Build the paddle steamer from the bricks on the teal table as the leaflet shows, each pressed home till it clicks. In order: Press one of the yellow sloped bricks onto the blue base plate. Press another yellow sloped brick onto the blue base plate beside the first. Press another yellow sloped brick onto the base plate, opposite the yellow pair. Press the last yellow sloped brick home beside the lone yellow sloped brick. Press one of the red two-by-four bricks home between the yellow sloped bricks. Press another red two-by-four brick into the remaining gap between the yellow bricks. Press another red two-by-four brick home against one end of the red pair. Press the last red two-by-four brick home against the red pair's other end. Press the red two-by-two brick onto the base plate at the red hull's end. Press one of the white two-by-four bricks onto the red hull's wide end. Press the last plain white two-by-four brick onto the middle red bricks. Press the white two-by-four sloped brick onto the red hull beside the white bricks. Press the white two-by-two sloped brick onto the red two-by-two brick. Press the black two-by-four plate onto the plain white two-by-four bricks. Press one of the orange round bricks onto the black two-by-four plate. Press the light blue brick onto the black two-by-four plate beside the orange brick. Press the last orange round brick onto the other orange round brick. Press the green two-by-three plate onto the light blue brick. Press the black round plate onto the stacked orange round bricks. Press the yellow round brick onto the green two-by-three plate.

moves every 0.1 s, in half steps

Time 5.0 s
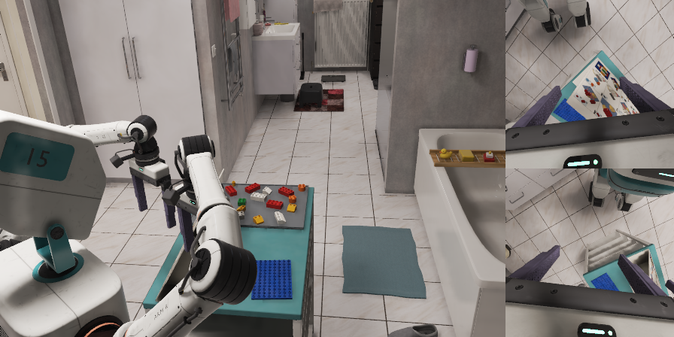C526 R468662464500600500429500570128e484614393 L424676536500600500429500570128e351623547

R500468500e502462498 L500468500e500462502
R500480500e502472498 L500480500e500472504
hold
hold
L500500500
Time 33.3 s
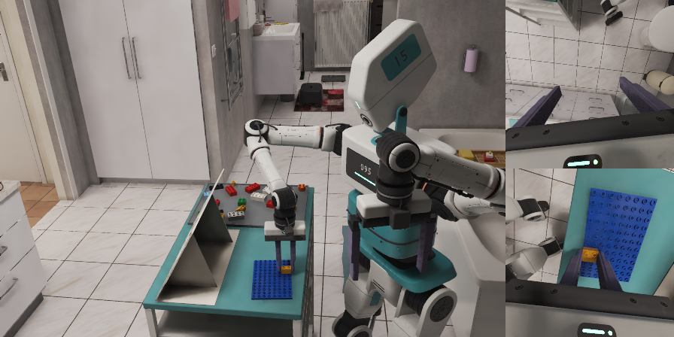C526 R515750566500600500400500504031e495655633 L561658442500600500599500511128e627624456

R500512500
R502518500
R502522500
R502526500
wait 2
R500514500
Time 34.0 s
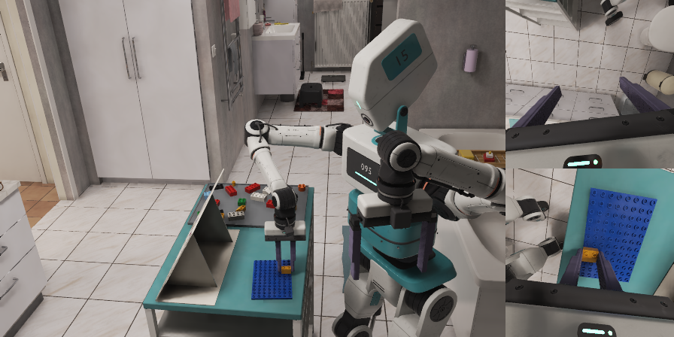C526 R515750566499600500400499504031e495656633 L562657442500600500599500511128e627624456

R500500500
R500494500e502488498
R500488500
R500488500
R500492500
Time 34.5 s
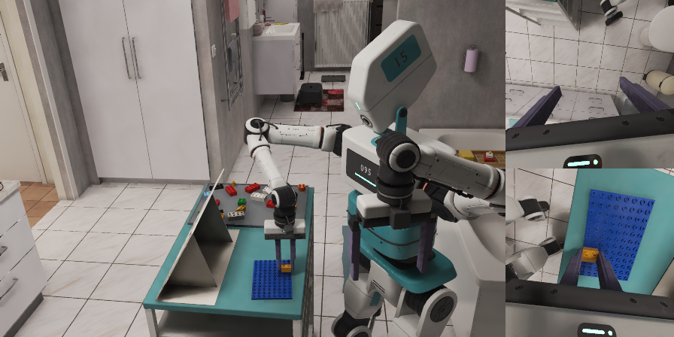C526 R515749566500600500400500504031e495654633 L562657442500600500599500511128e627624456

R500496500
hold
hold
hold
R500506500
R502510500
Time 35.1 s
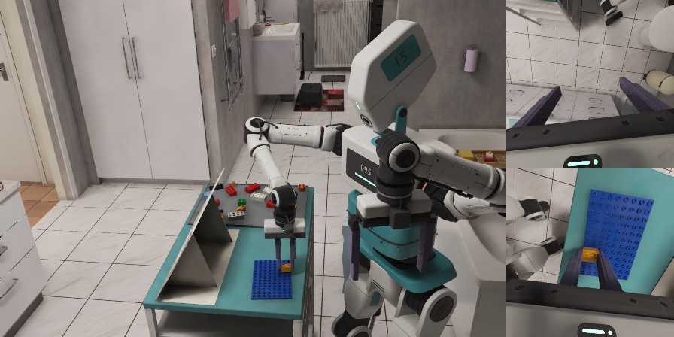C526 R515748566500600500400500504031e495654634 L561657442500600500599500511128e627624456

R502510500
R502508500
R500508500
R500510502
R500512502
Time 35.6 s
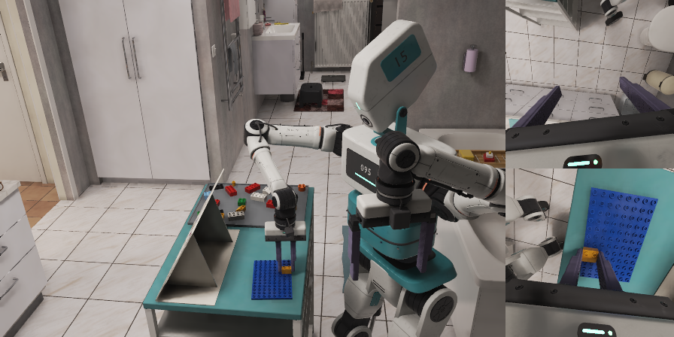C526 R515751566500600500400500504031e495655633 L562658442500600500599500511128e627624456

R500516500
R500518500
R500518502
hold
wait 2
R500510500
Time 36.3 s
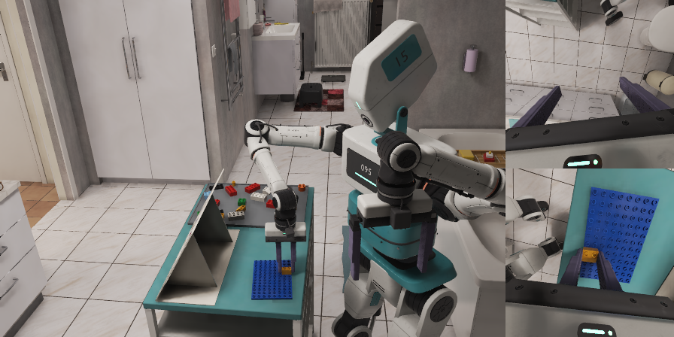C526 R515751566499600500400499504031e495655633 L562658442500600500599500511128e627624456

R500502500500500498511
hold
hold
hold
hold
